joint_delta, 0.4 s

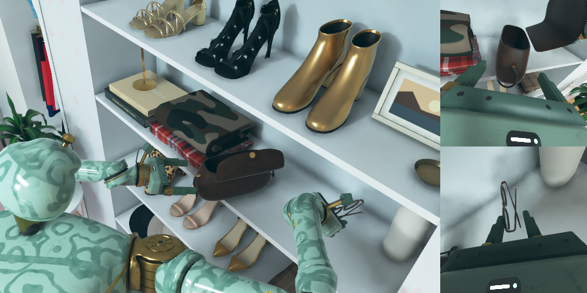R joints 73 122 -76 120 -149 62 -113, 294 -687 1261, 51 -62 -59, -84 -50 -21, 40. L joints 83 1 -88 97 -162 34 -132, 402 -264 1274, 30 -92 -24, -95 -31 -1, 110. Torso joints 483. Camera -452 -345 2071, 78 -1 -62, 3 -100 6

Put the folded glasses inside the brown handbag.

R472497555524501562482497 L483464505448487483502500
